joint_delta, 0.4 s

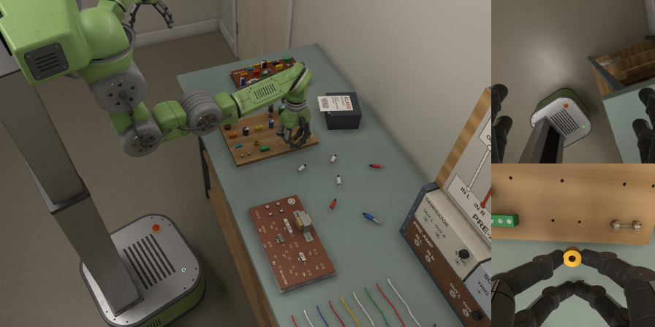R joints 6 5 66 23 34 -116 43, 572 -269 70, -1 -8 -100, 98 -19 1, 12, tips 18 -14 146, 18 14 146, -18 6 146, -18 -5 146. L joints 35 -11 90 34 120 148 -131, 441 448 190, 0 0 -100, 80 -60 0, 126, tips 18 74 147, 18 -74 147, -18 -74 147, -18 74 147. Torso joints 794. Base. Camera -102 -962 1124, 36 52 -77, 82 -58 -1

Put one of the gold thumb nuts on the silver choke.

R615402575562526456333488t500508497i500489496m500489495r500512495 L499501498500500499501500 B500500500
